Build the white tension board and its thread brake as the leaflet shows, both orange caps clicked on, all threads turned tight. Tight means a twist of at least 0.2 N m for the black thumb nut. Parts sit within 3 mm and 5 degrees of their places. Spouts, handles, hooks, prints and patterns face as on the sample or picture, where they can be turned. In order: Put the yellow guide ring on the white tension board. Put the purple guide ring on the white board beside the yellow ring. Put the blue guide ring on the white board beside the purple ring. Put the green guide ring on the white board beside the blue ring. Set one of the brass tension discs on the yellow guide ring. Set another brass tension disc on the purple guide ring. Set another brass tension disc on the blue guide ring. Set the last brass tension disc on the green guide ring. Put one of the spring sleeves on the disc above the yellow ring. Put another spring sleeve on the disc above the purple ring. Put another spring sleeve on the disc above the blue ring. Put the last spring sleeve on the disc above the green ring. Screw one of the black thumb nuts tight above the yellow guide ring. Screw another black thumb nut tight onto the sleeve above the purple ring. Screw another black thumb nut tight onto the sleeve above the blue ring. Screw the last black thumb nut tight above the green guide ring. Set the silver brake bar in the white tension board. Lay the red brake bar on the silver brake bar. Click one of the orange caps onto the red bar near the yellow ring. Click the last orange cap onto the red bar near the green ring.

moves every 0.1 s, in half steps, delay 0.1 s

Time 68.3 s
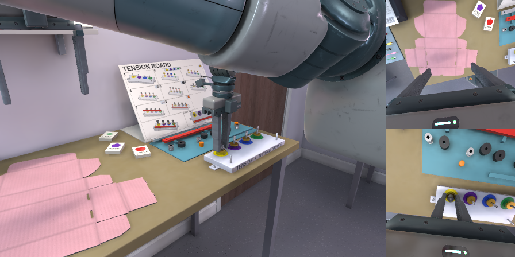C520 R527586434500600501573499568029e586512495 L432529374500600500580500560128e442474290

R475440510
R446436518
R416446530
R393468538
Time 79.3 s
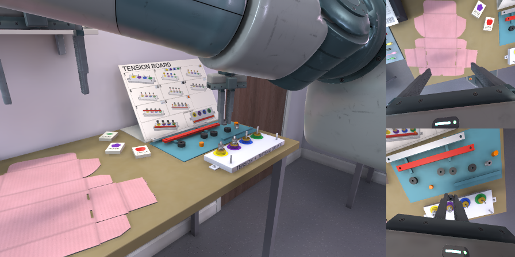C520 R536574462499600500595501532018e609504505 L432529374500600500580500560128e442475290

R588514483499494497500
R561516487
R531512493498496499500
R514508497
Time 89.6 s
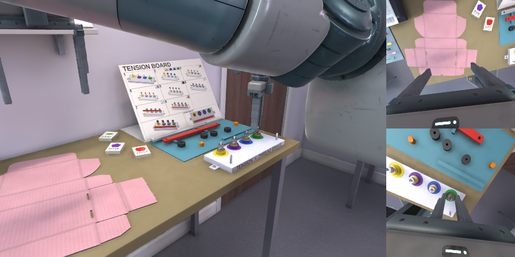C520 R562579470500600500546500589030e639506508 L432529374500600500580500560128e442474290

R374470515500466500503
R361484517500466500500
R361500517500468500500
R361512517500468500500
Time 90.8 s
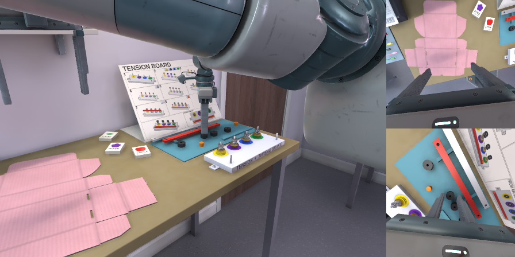C520 R515587476500600500497500600041e596509501 L432529374500600500580500560128e442475290

hold
hold
R503510499
R503522499
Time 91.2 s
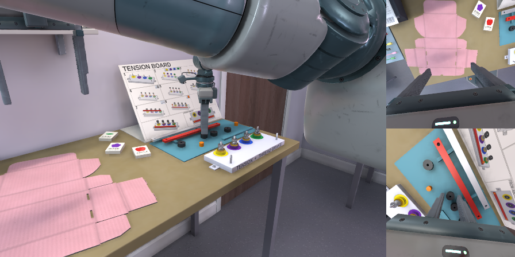C520 R515587476500600500497500600041e597509501 L432529374500600500580500560128e442475290

R503534499
R503534499
R503524499
hold
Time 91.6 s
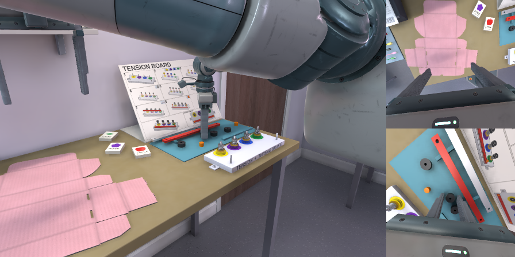C520 R515593476500600500497500600041e596511500 L432529374500600500580500560128e442475290

hold
R503498499500500500460
hold
hold
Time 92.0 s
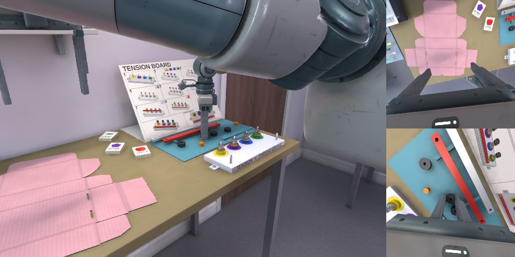C520 R516594476500600500497500600028e596512500 L432529374500600500580500560128e442475290

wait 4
R502486501
R503472499500498500500
R505442493500486500500
R509420482500476500500
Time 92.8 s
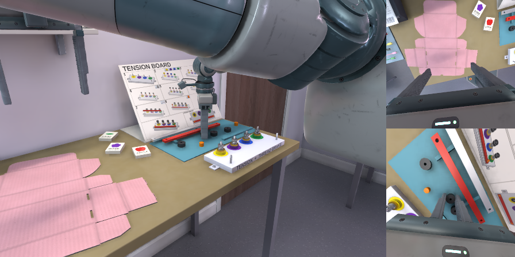C520 R515591476500600500496500600028e596510500 L432529374500600500580500560128e442475290

R515410456500466500500
R523416430500464500500
R531438403500462500500
R536460385500462500500
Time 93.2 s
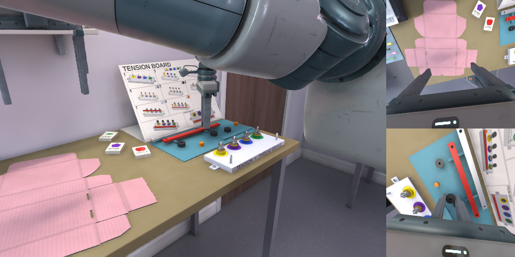C520 R517579470500600500481500598028e596504501 L432529374500600500580500560128e442475290

R539480378498462499500
R538494375498462499500
R537504381498462499500
R534512391498462499500
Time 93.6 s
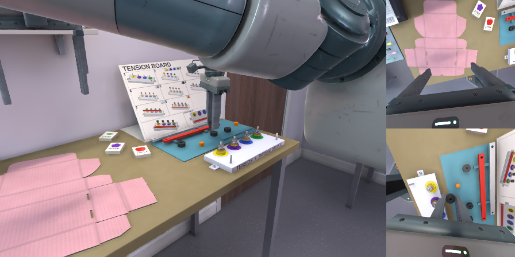C520 R523574451500600500460499592028e593501499 L432529374500600500580500560128e442475290

R527516418498462499500
R519518445500464500500
R510514474500474500500
hold
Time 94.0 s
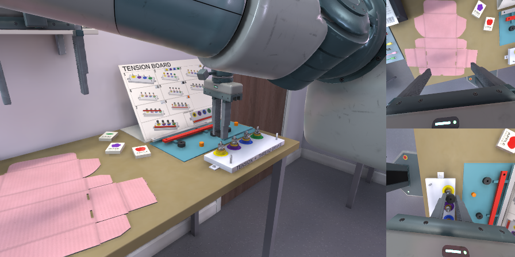C520 R527577436500600500441500581028e587504497 L432529374500600500580500560128e442475290

hold
hold
R503498499
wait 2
R503504499500498500500
R503510497
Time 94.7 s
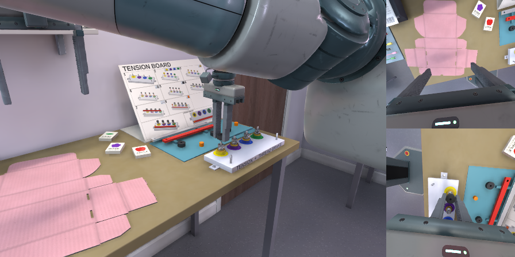C520 R528578435500600500436500577028e586504496 L432529374500600500580500560128e442475290

R503518497
R503520499500506500500
R503516499500544500500e500510500
R502508501500590500500
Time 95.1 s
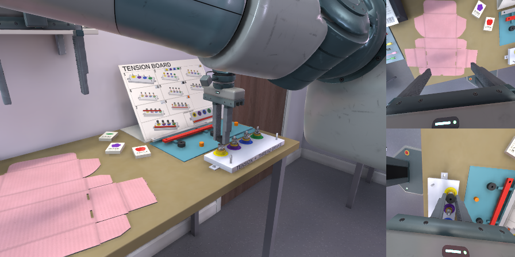C520 R528580434500600500436500577028e586506496 L432529374500600500580500560128e442475290

R502504501500626500500
R502504501500642500500
R503504499500646500500
R503504499500648500500
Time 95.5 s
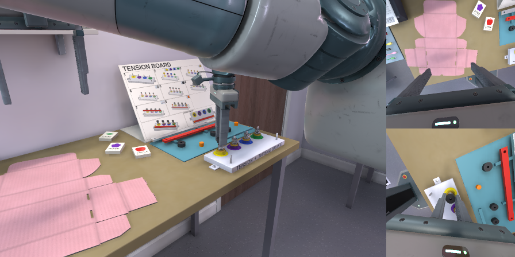C520 R528581434500600500499500600028e586508496 L432529374500600500580500560128e442475290

R503504499500648500500
R503504499500648500500
R503504499500648500500
R503504499500648500500
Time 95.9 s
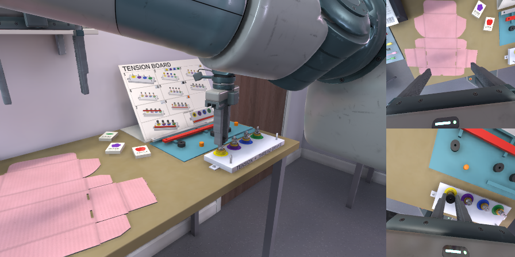C520 R528581434500600500573500568028e586512496 L432529374500600500580500560128e442475290

R503504499500648500500
R503504499500648500500
R503504499500648500500
R503504499500648500500
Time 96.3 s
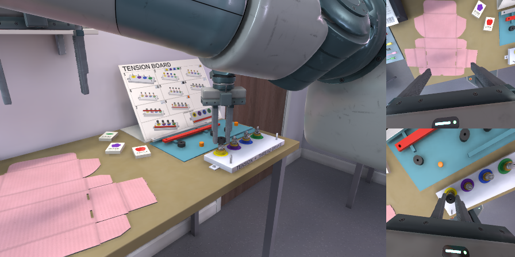C520 R528581434500600500600500502028e587515495 L432529374500600500580500560128e442475290

R503504499500648500500
R503504499500648500500
R503504499500650500500
R503504499500648500500
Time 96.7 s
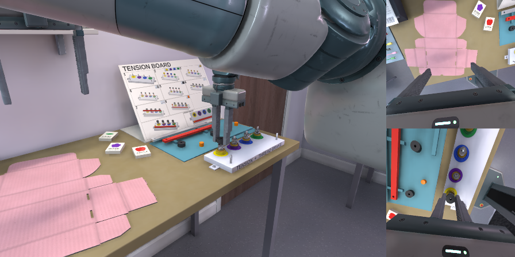C520 R528581434500600500568500427028e587520495 L432529374500600500580500560128e442475290

R503504499500648500500
R502504501500648500500
R502504501500648500500
R502504501500648500500
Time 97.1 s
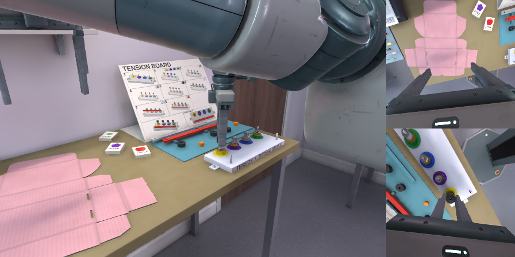C520 R528581434500600500481500402028e587526493 L432529374500600500580500560128e442475290

R502504501500648500500
R502504501500650500500
R502504501500650500500
R502504501500650500500
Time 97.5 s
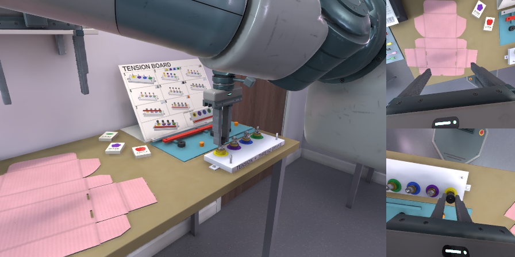C520 R528581434500600500420500439028e588530492 L432529374500600500580500560128e442475290

R502504501500648500500
R502504501500640500500
R502504501500602500500
hold
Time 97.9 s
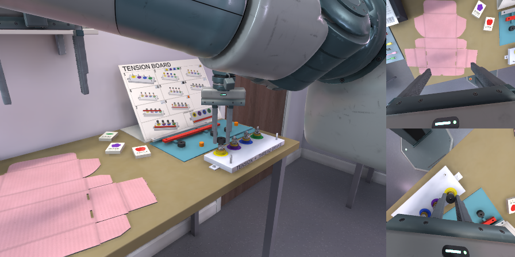C520 R528581434500600500402500518028e588536490 L432529374500600500580500560128e442475290

hold
hold
R502504501500502500500
hold
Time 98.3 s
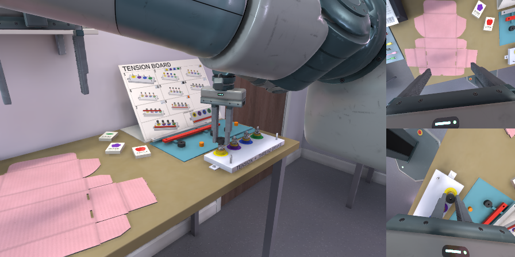C520 R528581434500600500409500542028e588538489 L432529374500600500580500560128e442475290

hold
R502504501500500500510
R502504501500500500508
hold
hold
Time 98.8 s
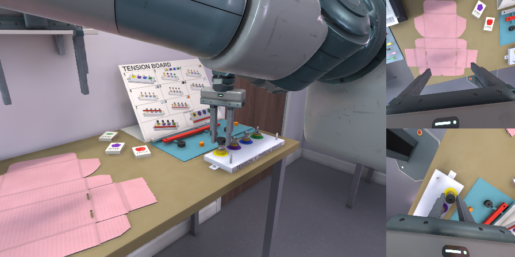C520 R527582435500600500409500542036e588539489 L432529374500600500580500560128e442475290

R503496497500476500500e500460517
R503496497500430500500e498410533
R504496501502388501500
R504498501500364500500e499424525
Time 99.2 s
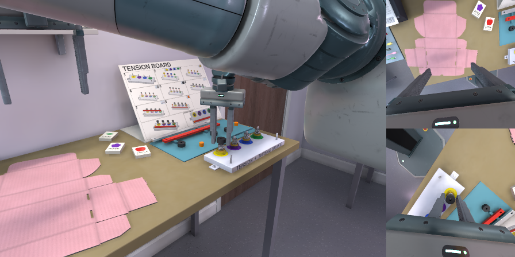C520 R527581434500600500401500513036e587528492 L432529374500600500580500560128e442475290

R504500501500358500500
R503498499498354499500
R502498501500354500500
R503498499500352500500
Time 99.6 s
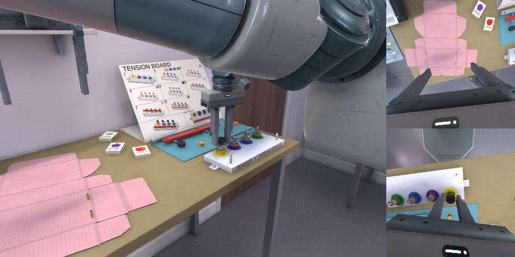C520 R528582434500600500417501445036e587523494 L432529374500600500580500560128e442475290

R503498499500354500500
R503498499498354499500
R502496501498354499500
R502496501500352500500e500470506
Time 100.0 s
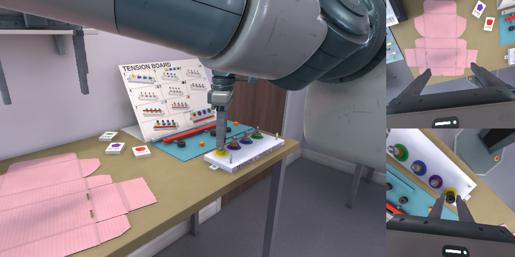C520 R528581434500600500495500400036e587517495 L432529374500600500580500560128e442475290

R503498499499352502500
R503498499500352500500
R503498499500354500500
R503498499500354500500
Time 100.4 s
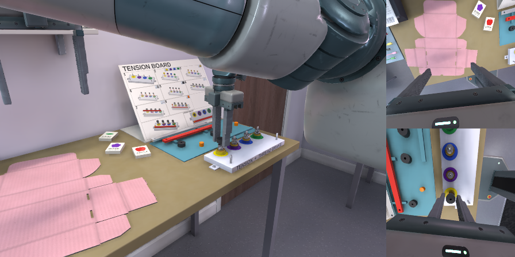C520 R528581434500600501571500430036e586513495 L432529374500600500580500560128e442475290

R503498499500354500500
R504498500500354500500
R502498501500354500500
R502496501500354500500
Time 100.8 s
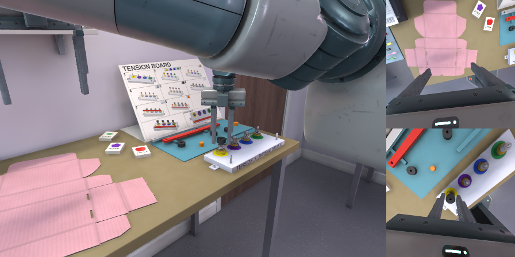C520 R528581434500600500600500506036e586510496 L432529374500600500580500560128e442475290

R502498501500352500500
R503498499500352500500e493476497
R503498499500352500500
R503498499500354500500
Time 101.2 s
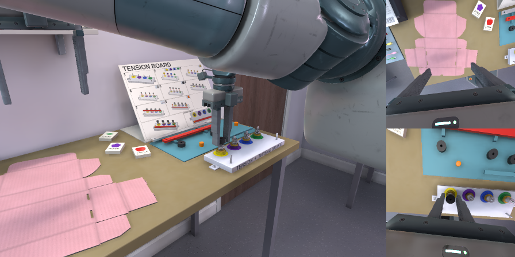C520 R527581434500600500563500578036e586506496 L432529374500600500580500560128e442475290

R503498499500354500500
R503498499500354500500
R502498501500352500500
R502498501502352501500
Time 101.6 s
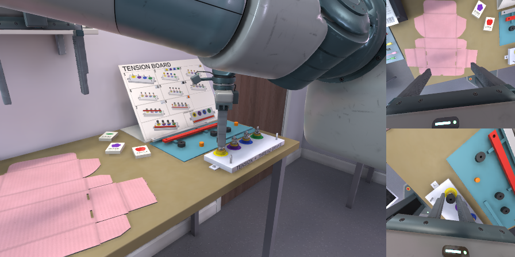C520 R528581434500600500484500599036e585504496 L432529374500600500580500560128e442475290

R502498501502378501500
R503498499500424500500
R503498499500466500500
hold
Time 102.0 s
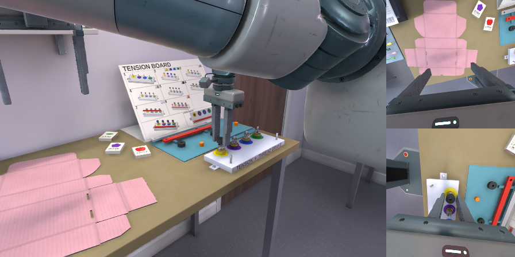C520 R527581434500600500437500577036e585502496 L432529374500600500580500560128e442475290

R504498500500498500464
hold
hold
hold
